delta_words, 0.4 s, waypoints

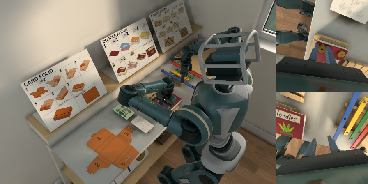R 298 1020 1195, -1 100 0, 20 0 98, 38. L 168 1087 981, 0 100 0, -80 0 59, 24. Base. Camera 1156, 0 69 72, 100 -1 0

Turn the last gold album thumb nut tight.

R right 0 L right 0 open 15
